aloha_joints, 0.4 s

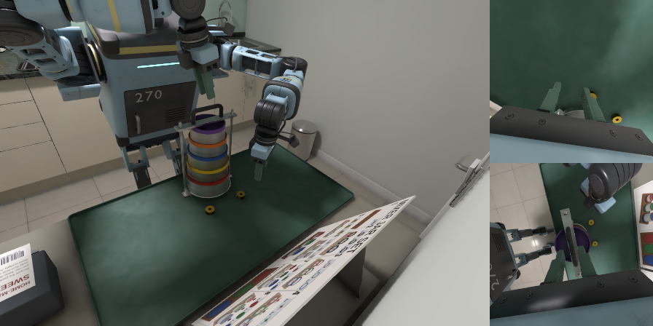R joints 143 20 -93 98 -56 81 -13, 412 4 334, 0 24 -97, 100 2 0, 26. L joints 110 31 -95 93 89 -84 -87, 517 141 77, 0 1 -100, 51 -86 -1, 40. Torso joints 452. Base. Camera 953 -312 572, -60 53 -59, 61 79 9
[1.915, 0.536, -1.666, 1.625, 1.545, -1.472, -1.515, 0.36, 2.500, 0.354, -1.623, 1.709, -0.978, 1.406, -0.233, 0.24, 0.452, 0.000, 0.000, 0.000]

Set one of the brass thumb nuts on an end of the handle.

[1.872, 0.359, -1.670, 1.518, 1.507, -1.449, -1.438, 0.36, 2.503, 0.453, -1.630, 1.598, -0.957, 1.523, -0.445, 0.35, 0.451, 0.000, 0.000, 0.000]
